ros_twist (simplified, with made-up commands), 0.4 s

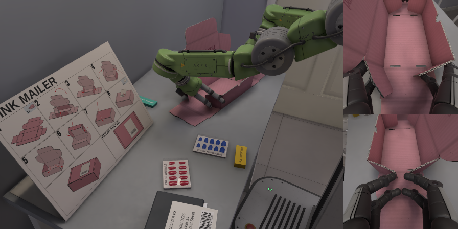R 385 -165 38, 11 67 -73, 99 -16 0, 15, tips 18 -17 143, 18 14 142, -18 9 140, -18 -7 140. L 448 96 28, -13 -64 -76, -98 19 1, 126, tips 17 96 135, 18 -62 146, -18 -46 148, -18 55 146. Base. Camera 33 893 612, 45 -66 -60, -83 -56 0

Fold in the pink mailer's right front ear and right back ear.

right_twist: {linear: {x: 0.000, y: 0.000, z: 0.000}, angular: {x: 0.00, y: 0.00, z: 0.00}}
right_gripper: {position: 0.044}
right_thumb: {thumb_x: 0.000, thumb_y: -0.036, thumb_z: 0.008}
right_index: {index_x: 0.000, index_y: 0.046, index_z: 0.012}
right_middle: {middle_x: 0.000, middle_y: 0.043, middle_z: 0.010}
right_ring: {ring_x: 0.000, ring_y: -0.042, ring_z: 0.009}
left_twist: {linear: {x: 0.000, y: 0.000, z: 0.000}, angular: {x: 0.00, y: 0.00, z: 0.00}}
left_gripper: {position: 0.126}
left_thumb: {thumb_x: 0.000, thumb_y: 0.000, thumb_z: 0.000}
left_index: {index_x: 0.000, index_y: 0.000, index_z: 0.000}
left_middle: {middle_x: 0.000, middle_y: 0.000, middle_z: 0.000}
left_ring: {ring_x: 0.000, ring_y: 0.000, ring_z: 0.000}
cmd_vel: {linear: {x: 0.000, y: 0.000}, angular: {z: 0.000}}
